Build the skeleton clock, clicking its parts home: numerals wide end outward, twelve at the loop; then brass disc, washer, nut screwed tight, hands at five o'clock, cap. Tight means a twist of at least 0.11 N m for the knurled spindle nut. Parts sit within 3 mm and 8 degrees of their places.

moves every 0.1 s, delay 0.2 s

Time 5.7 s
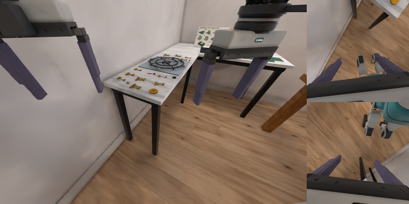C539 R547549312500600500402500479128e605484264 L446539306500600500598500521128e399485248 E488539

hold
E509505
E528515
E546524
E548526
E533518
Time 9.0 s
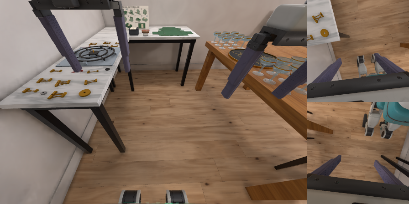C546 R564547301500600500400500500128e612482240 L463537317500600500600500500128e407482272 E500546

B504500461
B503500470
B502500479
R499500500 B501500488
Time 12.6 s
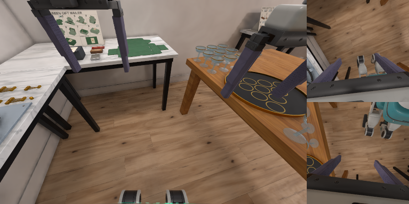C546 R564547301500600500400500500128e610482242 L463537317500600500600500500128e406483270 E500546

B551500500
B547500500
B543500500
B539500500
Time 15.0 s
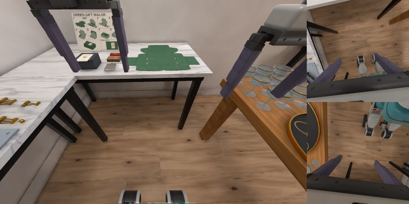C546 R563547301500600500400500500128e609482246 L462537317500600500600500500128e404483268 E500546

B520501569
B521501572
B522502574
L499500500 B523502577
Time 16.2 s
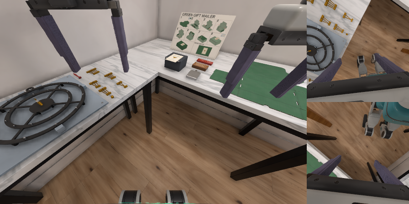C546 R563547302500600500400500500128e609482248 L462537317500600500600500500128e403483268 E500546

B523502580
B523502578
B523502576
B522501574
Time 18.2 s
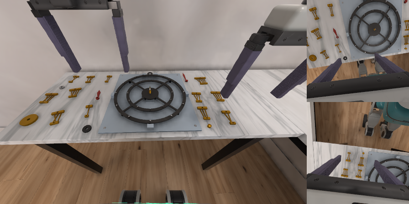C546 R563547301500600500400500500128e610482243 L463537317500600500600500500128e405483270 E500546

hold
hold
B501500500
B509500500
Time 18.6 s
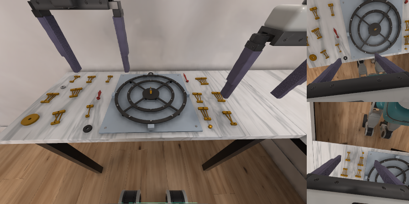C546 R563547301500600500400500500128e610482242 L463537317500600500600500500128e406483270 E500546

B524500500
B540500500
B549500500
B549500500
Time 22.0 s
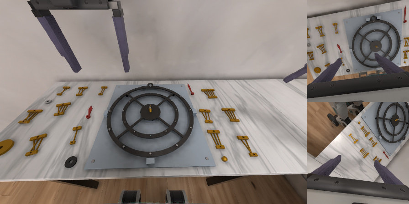C546 R601549297471594520449467579128e634519218 L463537317500600500600500500128e406483270 E500546

R492515509494509508500e505529519
R487513512494507507500e504524524
R484513513494505505500e501524528
R482509514494504503500e499518530 Le500500501
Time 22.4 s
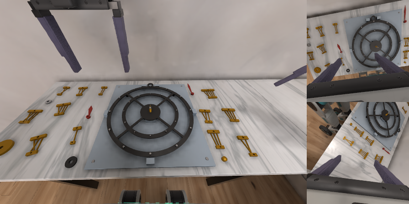C546 R599555300461591518465468588128e636529223 L463537317500600500600500500128e406483270 E500546

R480507514493504501500e498513531
R479505515493504499500e495507534 Le499500501
R481506513493503496500e494502531 Le499502501
R485504510494504494500e494498529
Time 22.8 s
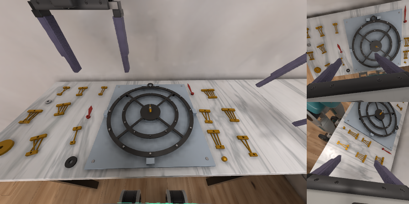C546 R590560307458590511474477594128e635538240 L463537317500600500600500500128e405483270 E500546

R488504509494505492500e492494527 Le501500500
R491503509494505490500e492490525 Le501500500
R493501508495505489500e491489523
R495500507496505489500e491488520
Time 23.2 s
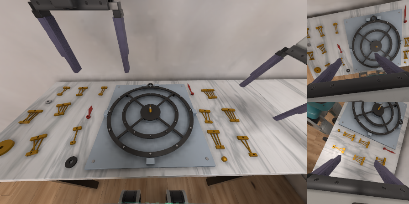C546 R584562311468595503478489597128e632536252 L463537317500600500600500500128e405483270 E500546

R497498506498505490500e492488516
R498497506499505490500e492487514
R499496505499504491500e493487511
R500496504499504492500e493488510
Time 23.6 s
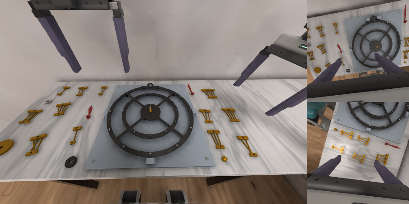C546 R582561314484599500485498599128e628530260 L463537317500600500600500500128e405483270 E500546

R501496503500504493500e494490508
R501497503501503494500e496492505
R501497502500502496500
R500498501500501497500
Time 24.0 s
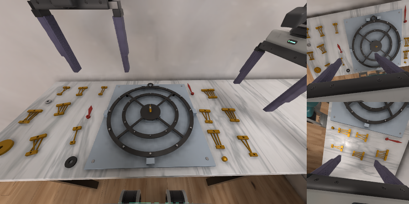C546 R582560316495600500491500600128e626526263 L463537317500600500600500500128e406483270 E500546

hold
R500500500
hold
hold
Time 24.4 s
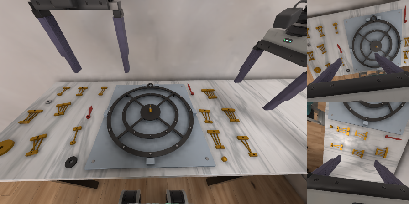C546 R582559317500600500493500600128e625525265 L463537317500600500600500500128e405483270 E500546

R500501500e501497497 L496500500500498500500
R500503500500501500500e501497497 L489502500500495500460
R500509500500503500500e503497495 L473506499500488500460e482503489
R500516500500504501500e504499493 L459512499500480500460e472506483
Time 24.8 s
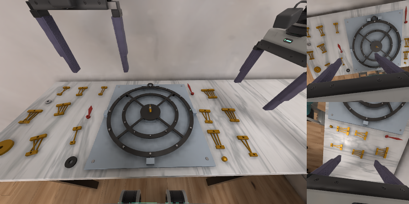C546 R582559317500600500493500600128e625524264 L461537317500600500600500503128e405483270 E500546

R500522499500504501500e505504493 L449519499500475500500e466512481
R500527500500504500460e504508494 L444524499500474500500e464517480
R500529500500505500460 L443527499500473500475e464523481
R500529500500505500460 L443527499500473501500e465530484
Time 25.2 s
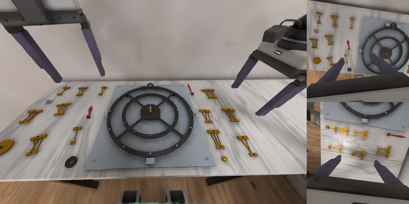C546 R582567317500600500499500600128e626524261 L443544316501600500594499534096e393487263 E500546

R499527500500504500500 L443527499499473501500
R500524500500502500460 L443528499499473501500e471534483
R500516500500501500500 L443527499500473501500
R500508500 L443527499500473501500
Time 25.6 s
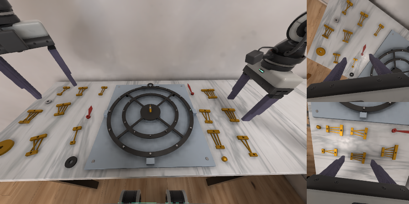C546 R582581317500600500506500600082e628529259 L414558316501600500568500573082e374503253 E500546

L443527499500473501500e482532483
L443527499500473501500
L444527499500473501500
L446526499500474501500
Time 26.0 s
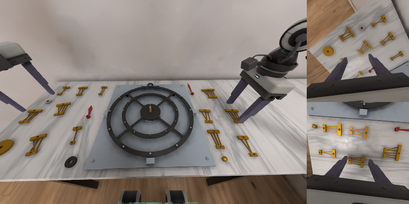C546 R582583317500600500506500600082e628530259 L389570315501600500532500595082e366517245 E500546

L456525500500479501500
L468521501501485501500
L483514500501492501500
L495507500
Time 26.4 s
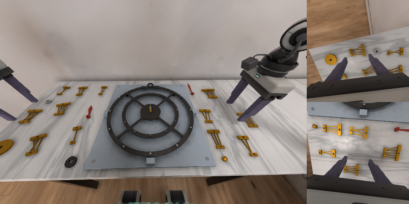C546 R582583317500600500506500600082e628530259 L369581315501600500500500600082e363525241 E500546

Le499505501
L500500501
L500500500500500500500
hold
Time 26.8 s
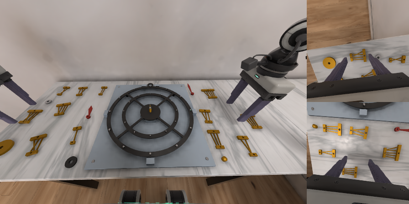C546 R582583317500600500506500600082e628530259 L367583315500600500498500600082e363527241 E500546

hold
hold
R504495498
R511492495500499500500
R523494489500498500500
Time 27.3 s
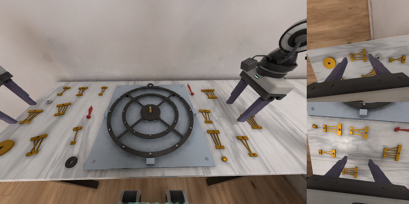C546 R583582316500600500506500600082e628530258 L368583315500600500498500600082e363527241 E500546

R533498485500497500500
R534500485500497500500 L500500500
R527502487500497500500
R515505493
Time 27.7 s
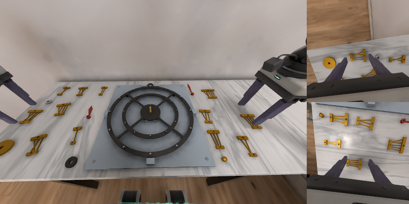C546 R594581311500600500503500600082e632531251 L368583315500600500498500600082e363527241 E500546

R506507498
R501506500
hold
hold
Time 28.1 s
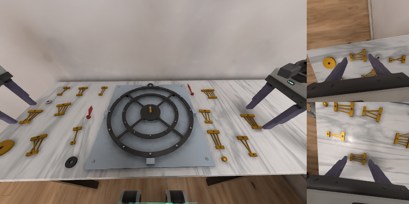C546 R600583309500600500500500600082e634533244 L367583315500600500498500600082e363527241 E500546

hold
R500503500
R500507500
R501511499
R500513500
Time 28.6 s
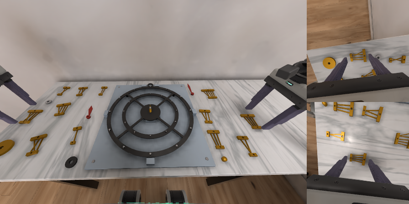C546 R599584309500600500501500600082e634533244 L367583315500600500498500600082e363527241 E500546

R500511500
R500507500
R500504500
hold
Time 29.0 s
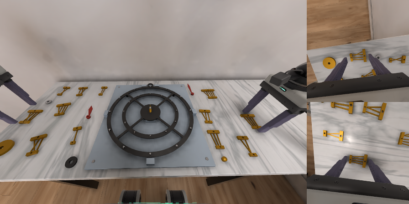C546 R599589309500600500500500600082e634534243 L367583315500600500498500600082e363527241 E500546

hold
hold
R500499500500500500475
hold
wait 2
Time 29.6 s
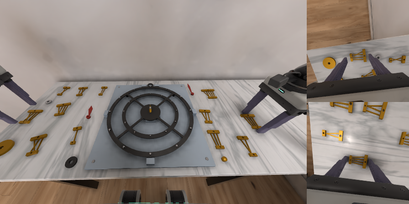C546 R599590309500600500500500600082e634534243 L367583315500600500498500600082e363527241 E500546

hold
hold
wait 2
R500493500
R498485500500502500500
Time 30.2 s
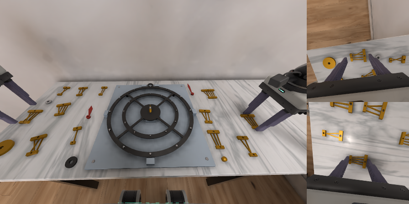C546 R599590309500600500500500600067e634534243 L367583315500600500498500600082e363527241 E500546

R489472499500509500500
R479464498500517500500
R466471496500526500500
R457484495499533500500e491488523
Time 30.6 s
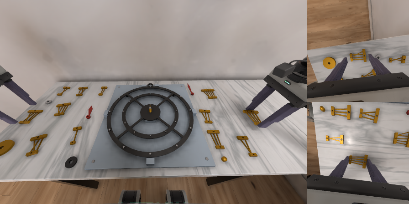C546 R595578308500600500514500599067e633532247 L367583315500600500498500600082e363527241 E500546

R454493494499537500500e489487524
R453497494500539501500e488487523
R452500494500539501500
R452501495500539501500
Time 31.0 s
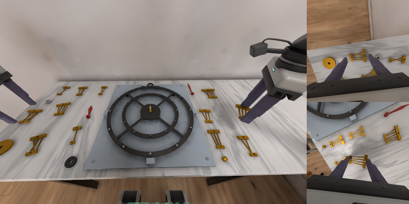C546 R575573306501600500564500577067e628526257 L367583315500600500498500600082e363527241 E500546

R453500495500539501500
R453500494500539501500
R452500495500539500500
R453500495500539500500e470482528
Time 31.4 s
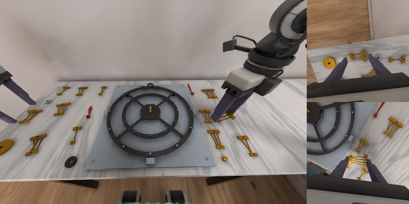C546 R554574303500600500596500528067e619521270 L367583315500600500498500600082e363527241 E500546

R454502494500538501500e469482524
R455505495501537501500
R463509496500530501500
R474511497500522501500
